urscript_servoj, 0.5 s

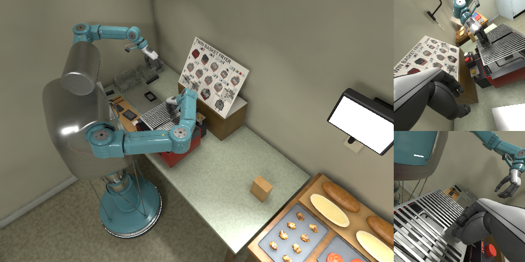R joints 87 24 -90 86 118 -63 -53, 418 -2 1053, -10 2 -99, -30 95 5, 0, tips 15 40 123, 21 52 124, 3 51 124. L joints 121 77 -116 109 110 -54 -24, 443 320 1132, 0 0 -100, -64 77 0, 30, tips 15 -25 124, 21 -69 125, 4 -69 125. Torso joints 398. Base. Camera 107 -951 2139, 27 56 -78, 89 -45 -1
servoj([1.5121, 0.4126, -1.5783, 1.5020, 2.0595, -1.0955, -0.9212]) # right
rq_move(255) # right
set_thumb([0.015, 0.040, 0.123]) # right
set_index([0.021, 0.052, 0.124]) # right
set_middle([0.003, 0.051, 0.124]) # right
servoj([2.1173, 1.3405, -2.0269, 1.9077, 1.9170, -0.9397, -0.4125]) # left
rq_move(176) # left
set_thumb([0.015, -0.025, 0.124]) # left
set_index([0.021, -0.069, 0.125]) # left
set_middle([0.004, -0.069, 0.125]) # left
set_torso([0.398])
set_base([0.000, 0.000, 0.0000])

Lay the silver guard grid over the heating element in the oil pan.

servoj([1.4385, 0.3741, -1.5887, 1.4482, 2.0263, -1.0770, -0.9811]) # right
set_thumb([0.023, 0.084, 0.092]) # right
set_index([0.019, 0.023, 0.106]) # right
set_middle([0.006, 0.033, 0.113]) # right
servoj([2.1173, 1.3414, -2.0267, 1.9081, 1.9176, -0.9393, -0.4132]) # left
rq_move(175) # left
set_thumb([0.015, -0.024, 0.124]) # left
set_middle([0.004, -0.070, 0.125]) # left
set_base([0.000, 0.000, -0.0001])
